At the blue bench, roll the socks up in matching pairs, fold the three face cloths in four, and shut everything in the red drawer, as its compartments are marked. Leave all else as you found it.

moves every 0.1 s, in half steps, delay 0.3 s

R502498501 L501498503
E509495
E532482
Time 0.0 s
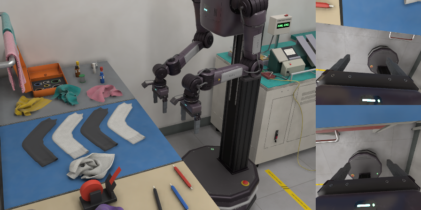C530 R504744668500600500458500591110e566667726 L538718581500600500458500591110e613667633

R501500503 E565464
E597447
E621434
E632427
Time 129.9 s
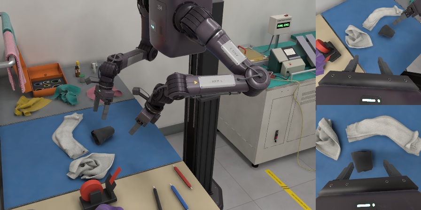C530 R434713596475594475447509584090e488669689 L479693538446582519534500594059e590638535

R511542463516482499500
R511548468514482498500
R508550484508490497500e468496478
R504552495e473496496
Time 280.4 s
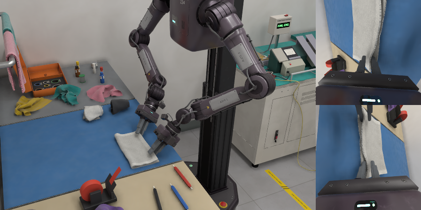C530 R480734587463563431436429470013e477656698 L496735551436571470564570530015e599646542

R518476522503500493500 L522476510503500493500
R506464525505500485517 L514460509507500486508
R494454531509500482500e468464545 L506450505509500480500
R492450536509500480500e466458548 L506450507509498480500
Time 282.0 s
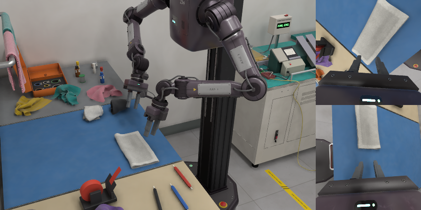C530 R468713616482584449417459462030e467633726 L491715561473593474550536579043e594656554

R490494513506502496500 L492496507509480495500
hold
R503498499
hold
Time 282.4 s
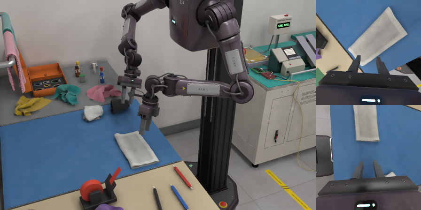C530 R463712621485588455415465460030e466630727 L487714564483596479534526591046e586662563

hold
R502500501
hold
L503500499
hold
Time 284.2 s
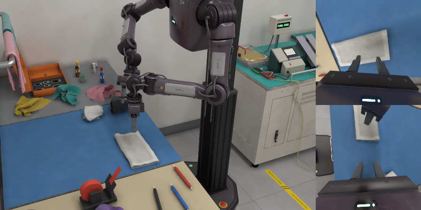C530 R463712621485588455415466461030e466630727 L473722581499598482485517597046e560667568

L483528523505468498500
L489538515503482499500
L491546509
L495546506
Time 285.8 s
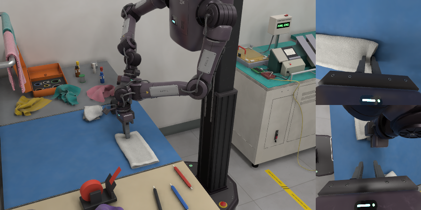C530 R463712621485588455415466461030e466630727 L466738588508598483458519589013e547667579

L509500491509500504495
L508500493511502505495
L506500492509500504500
L505502494505500503500
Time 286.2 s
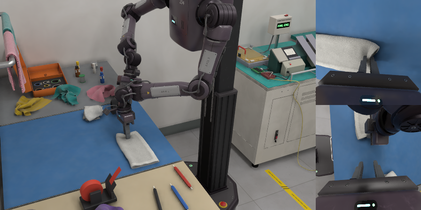C530 R463712621485588455415466461030e466630727 L467738586507599486458516589008e550667580

L504500495
L507492494505500503500
L508482493511500505500
L505476494513500506500
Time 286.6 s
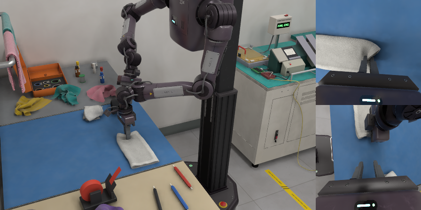C530 R463712622485588455415466461030e466630727 L467738585504599490458511590007e552668581

L505478494511500505500
L504486495507500503500
L503494499
hold
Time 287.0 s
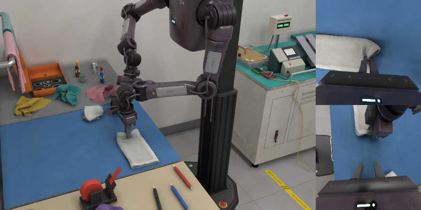C530 R463712621485588455415466461030e466630727 L468734584501600499458501591007e556668584

hold
hold
hold
hold
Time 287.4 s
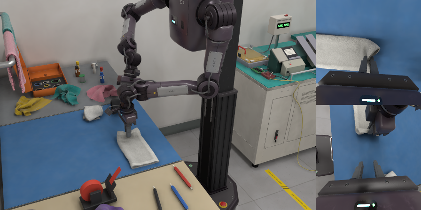C530 R463712621485588455415466461030e466630727 L468733584500600500458500591007e557668585

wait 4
Le503500493
hold
hold
Le500500491
hold
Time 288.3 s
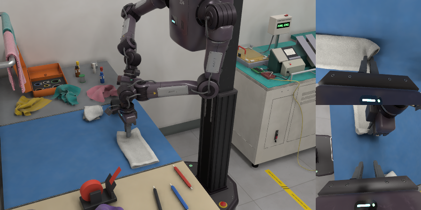C530 R463712622485588455415466461030e466630727 L468733584500600500458500591007e558668584

Le494498489
hold
Le485498489
hold
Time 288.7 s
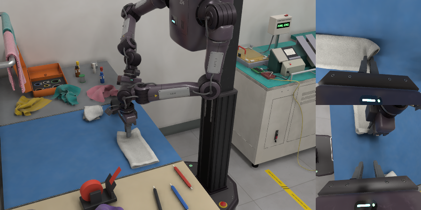C530 R463712621485588455415466461030e466630727 L468733584500600500458500591007e557668582

Le480498486
Le475496484
Le474496481
Le474494481
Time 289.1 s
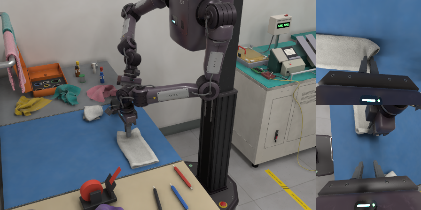C530 R463712621485588455415466461030e466630727 L468733584500600500458500591007e555668579

Le473494478
Le471492473
Le469488468
Le468486461
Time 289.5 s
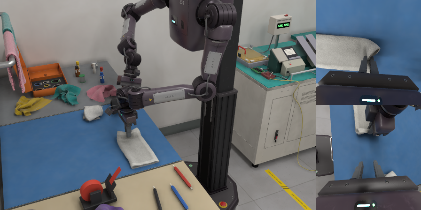C530 R463712621485588455415466461030e466630727 L468733584500600500458500591007e550667575

Le468482456
Le468480452
Le467474447
L503490495504500502500e476476453
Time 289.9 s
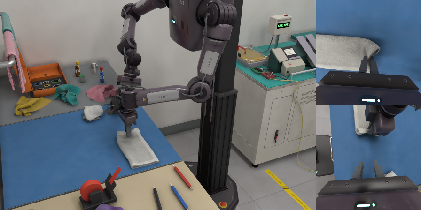C530 R463712621485588455415466461030e466630727 L468733584500600500458500591007e544664567

L502472490507500503500e481470442
L507458486509500504500e478454421
L512452479509500504500e481444414
L516454475509500504500e500452425
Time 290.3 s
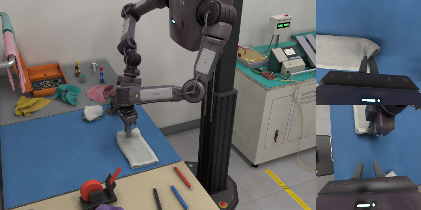C530 R463712621485588455415466461030e466630727 L468732583499600501458499591007e539658555

L517456473513500506500e517462440
L517462468515500505500e530466446
L519468465516500508500e535466448
L521478461516502508500e542466449
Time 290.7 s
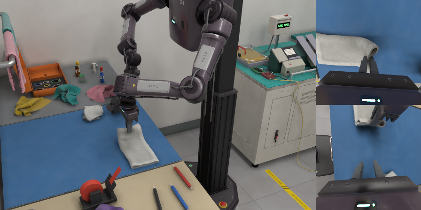C530 R463712621485588455415466461030e466630727 L470722578496600507458492590007e539648538

L520488458518500509500e546464453
L520492458520500509500e551468462
L523494456520500509500e554476470
L523500456520500509500e550480477
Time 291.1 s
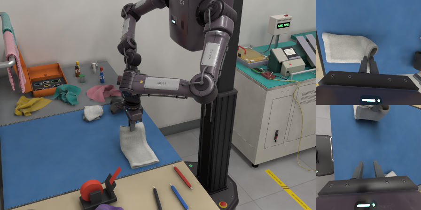C530 R463712621485588455415466461030e466630727 L474716570491598519459479589007e549640526

L522508457520500509500
L520516457520500509500
L520524458520500509500
L521530461519500511500
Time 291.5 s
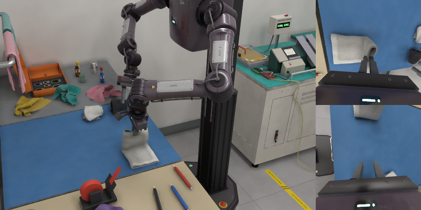C530 R463712621485588455415466461030e466630727 L479716560485593534461463584007e561635521

L519532465517500510500
L517534468516500508500
L513536473516498508500
L515540474514498507500
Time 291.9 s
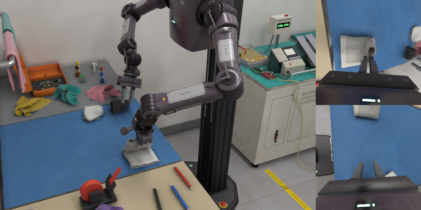C530 R463712621485588455415466461030e466630727 L483722551478585547464448577007e567634520

L516546470511500505500
L513536477
L507516490502500501500
hold
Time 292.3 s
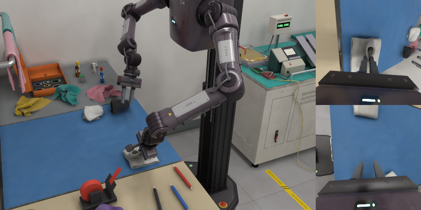C530 R463712621485588455415466461030e466630727 L486730544473578557467437570007e565637522

hold
hold
hold
L499496506500500500513
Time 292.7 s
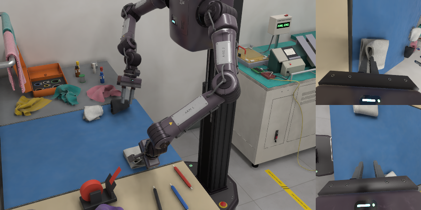C530 R463712621485588455415466461030e466630727 L487734542473576558468435569007e563638523

L498492510
L498494508
L501498503
L504500497
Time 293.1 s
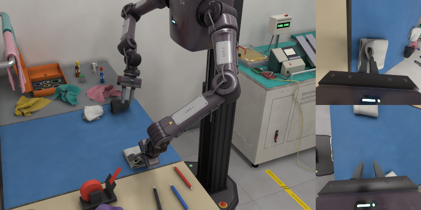C530 R463712621485588455415466461030e466630727 L486734543473577558467436569011e564638523

L507498490
L511498481
L515500474
L515498472
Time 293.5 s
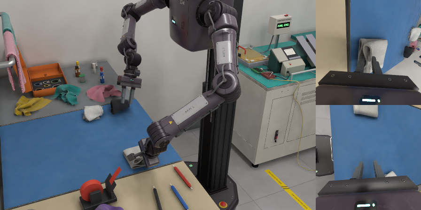C530 R463712621485588455415466461030e466630727 L487733542473576558467436569020e564638522

L515496472
L515496474
L514490476497500501503
L512466479488494503500
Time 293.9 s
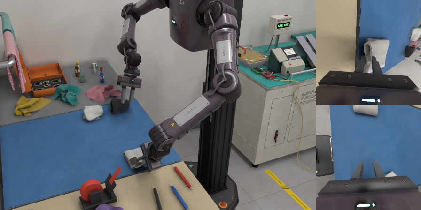C530 R463712621485588455415466461030e466630727 L490733535473576558467436569020e564636521

L509440482475490506506
R503498504500500500500 L509422486472488507500
L507420490474488508500
L502448496484492506500
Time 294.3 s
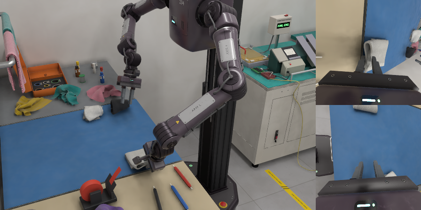C530 R463712621485588455415466460030e466630727 L492727530469581550466442574020e573630518

hold
L498498504500500500500
hold
hold
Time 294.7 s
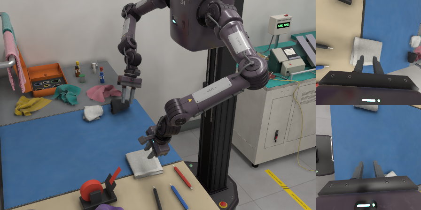C530 R463712621485588455415466461030e466630727 L493716528463585537463450579026e583621516

L504498502
hold
hold
hold
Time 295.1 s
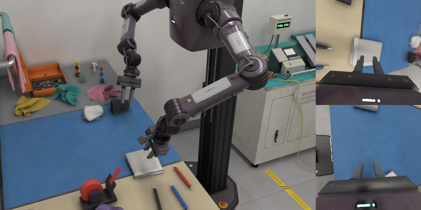C530 R463712621485588455415466460030e466630727 L493716528463585537463450579026e583621516

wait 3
L502498505
hold
L501498503
hold
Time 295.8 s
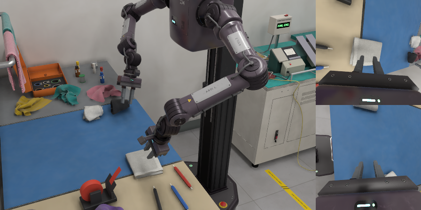C530 R463712621485588455415466460030e466630727 L493716528463585537463450579026e583621516

hold
L503514495492502489505
L504532486482504478509
L503542484479504475500
L506546483479506475514
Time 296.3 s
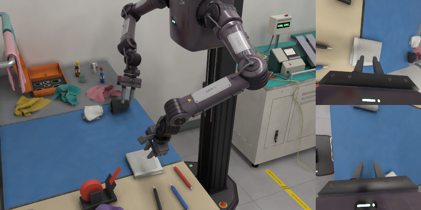C530 R463712621485588455415466460030e466630727 L493716528465586536463451579026e583621516

L505546485477506474500
L505544489479504475500
L504544495485502484500
L503542499492502494500
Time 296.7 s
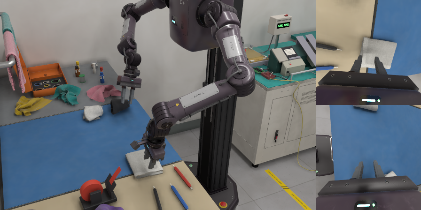C530 R463712621485588455415466460030e466630727 L494727524486597521459475588040e571630518

L502534501
L499524502498500499494
L499514502500500500500
L498502504504500502489
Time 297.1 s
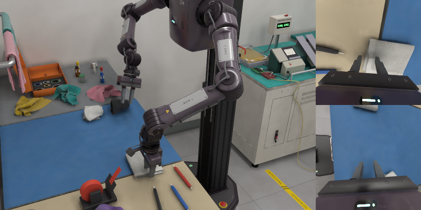C530 R463712621485588455415466460030e466630727 L494737523494599514459484590040e565635520

L497502507505500504500
L496502509505500504485
L498500510505500503500
L498500510505500503492
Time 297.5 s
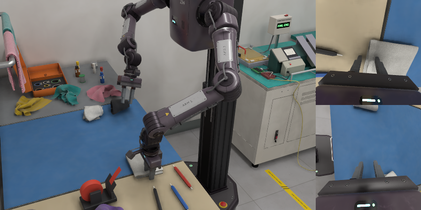C530 R463712621485588455415466460030e466630727 L494738523493599516459483589030e564636521

L497500512
L499500506500498500495e495496497
L498500508
L498498508500500500495
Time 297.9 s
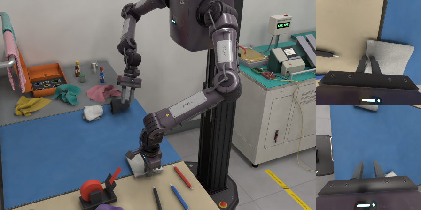C530 R463712621485588455415466460030e466630727 L493738524492598519459480589016e564636521

L499498513498502499500
L500502513495502497500
L501502512493500497500
L502502510493500497500
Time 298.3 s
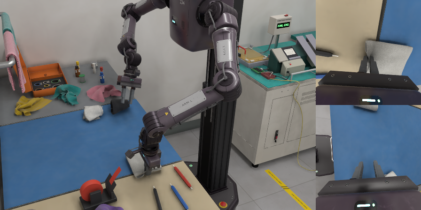C530 R463712621485588455415466460030e466630727 L492737525492598517459481589007e564635521

hold
L504498506499500497500
L503488508503500499500
L502478510504500500500
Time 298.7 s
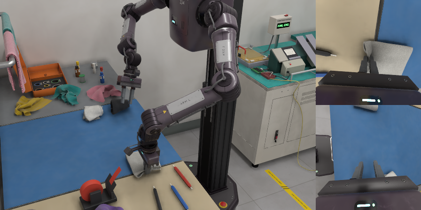C530 R463712621485588455415466460030e466630727 L491737526493599512459486590006e563636521

L500470509504500502500
L498470508504500502500
L500482504
hold
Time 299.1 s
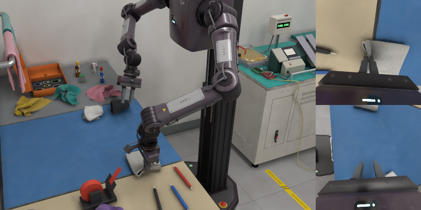C530 R463712621485588455415466460030e466630727 L491733528493599514459484590006e564634520

hold
L501498503
L500494504502500501500
L498478514504500502500
L492462527507500503500
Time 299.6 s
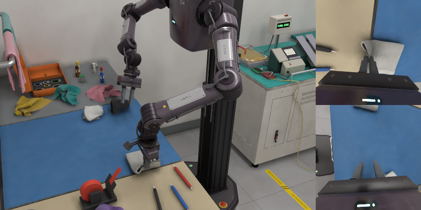C530 R463712621485588455415466460030e466630727 L491731528493599515458483589006e564634520

L486458535509500504500
L483464541507500503500
L480478548507500503500
L480492552509500504500
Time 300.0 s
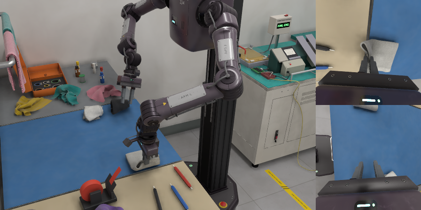C530 R463712621485588455415466460030e466630727 L490726532491598519459479589006e565632519

L482498547509500504500
L489502537507500503500
L497510521505500503500
L502520505
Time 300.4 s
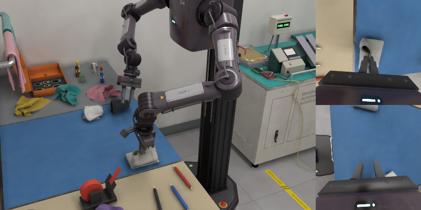C530 R463712621485588455415466460030e466630727 L485722542489596525459472587006e563634520

L504526497
L506530496
L505528494
L507524490
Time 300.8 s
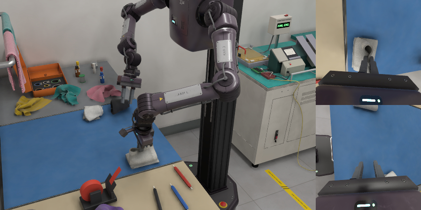C530 R463712621485588455415466460030e466630727 L484725545487595528460469586006e563636521

L507520490
L507516490
hold
hold
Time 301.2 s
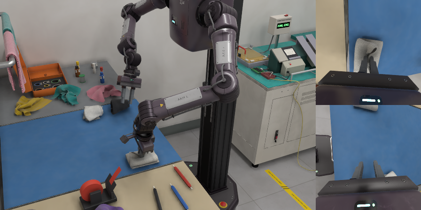C530 R463712621485588455415466460030e466630727 L485732544487595528460469586006e563638523

hold
L502474501496500498500
L501446503493500497500
L499428506490500498500
